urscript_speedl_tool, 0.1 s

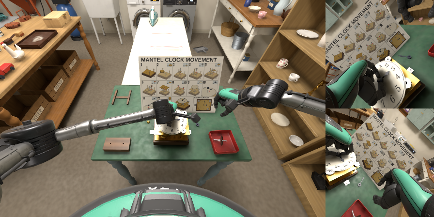R 240 454 351, -1 100 1, -34 -1 94, 17, tips 15 24 124, 15 69 125, 6 43 74, -10 40 66, -21 39 60. L 36 518 342, -1 100 0, -22 0 -97, 5, tips 18 -32 106, 19 -60 108, 7 -44 64, -10 -42 58, -22 -41 52. Base. Head 0 52. Camera 1489, 0 78 62, 100 0 0

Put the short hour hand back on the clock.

speedl(in_tool([0.000, 0.000, 0.000, 0.00, 0.00, 0.00]), a=5) # right
rq_move(209) # right
set_thumb([0.000, 0.000, 0.000]) # right
set_index([0.000, 0.000, 0.000]) # right
set_middle([0.000, 0.000, 0.000]) # right
set_ring([0.000, 0.000, 0.000]) # right
set_little([0.000, 0.000, 0.000]) # right
speedl(in_tool([-0.002, -0.001, 0.005, 0.00, 0.00, 0.00]), a=5) # left
rq_move(253) # left
set_thumb([0.000, 0.000, 0.000]) # left
set_index([0.000, 0.000, 0.000]) # left
set_middle([0.000, 0.000, 0.000]) # left
set_ring([0.000, 0.000, 0.000]) # left
set_little([0.000, 0.000, 0.000]) # left
set_base([0.000, 0.000, 0.00])
set_head([0.00, 0.00])
